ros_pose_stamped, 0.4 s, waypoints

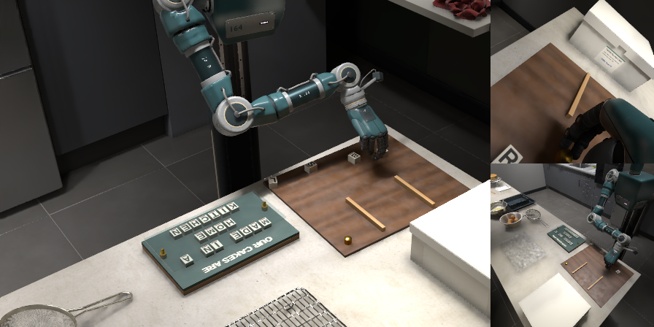R 328 280 56, 1 1 -100, 96 28 1, 9, tips 15 33 124, 24 59 126, 6 56 125, -10 40 59, -21 40 54. Base. Camera 1938 -491 1268, -80 20 -57, 29 95 -7
pose: {position: {x: 0.3277, y: 0.2799, z: 0.0557}, orientation: {x: 0.601, y: 0.800, z: 0.006, w: 0.001}}
gripper: {position: 0.0088}
thumb: {thumb_x: 0.0148, thumb_y: 0.0334, thumb_z: 0.1239}
index: {index_x: 0.0244, index_y: 0.0585, index_z: 0.1257}
middle: {middle_x: 0.0058, middle_y: 0.0558, middle_z: 0.1247}
ring: {ring_x: -0.0095, ring_y: 0.0400, ring_z: 0.0594}
little: {little_x: -0.0211, little_y: 0.0397, little_z: 0.0540}
base: {forward: 0.0000, left: 0.0000, turn_left: 0.000}

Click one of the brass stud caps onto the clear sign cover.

pose: {position: {x: 0.3473, y: 0.2011, z: 0.0933}, orientation: {x: 0.601, y: 0.800, z: 0.005, w: 0.002}}
gripper: {position: 0.0000}
thumb: {thumb_x: 0.0168, thumb_y: 0.0543, thumb_z: 0.1159}
index: {index_x: 0.0212, index_y: 0.0455, index_z: 0.1207}
middle: {middle_x: 0.0058, middle_y: 0.0477, middle_z: 0.1207}
ring: {ring_x: -0.0105, ring_y: 0.0417, ring_z: 0.0559}
little: {little_x: -0.0212, little_y: 0.0409, little_z: 0.0515}
base: {forward: 0.0001, left: -0.0002, turn_left: 0.000}
